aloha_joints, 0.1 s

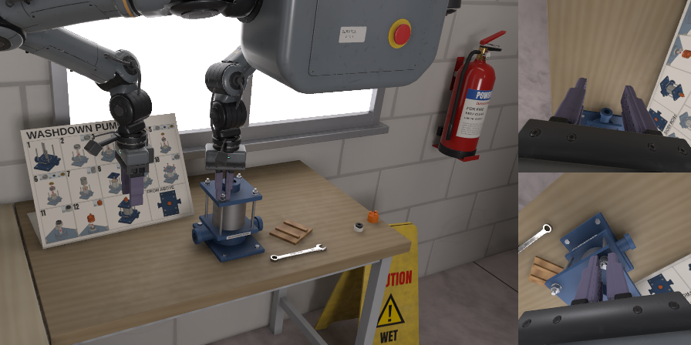R joints 80 -7 -128 93 -54 -12 -148, 306 43 955, 0 0 -100, 37 93 0, 12. L joints 67 57 -107 118 -62 -27 56, 312 269 987, 0 0 -100, 100 0 0, 50. Torso joints 644. Base. Camera -747 577 1570, 78 -47 -42, -48 -87 9
[1.174, 0.999, -1.870, 2.060, -1.084, -0.476, 0.973, 0.53, 1.397, -0.130, -2.235, 1.624, -0.938, -0.207, -2.589, 0.13, 0.644, 0.000, 0.000, 0.000]

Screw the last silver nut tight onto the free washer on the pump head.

[1.174, 0.999, -1.870, 2.060, -1.084, -0.476, 0.972, 0.53, 1.392, -0.126, -2.228, 1.623, -0.945, -0.211, -2.558, 0.10, 0.644, 0.000, 0.000, 0.000]
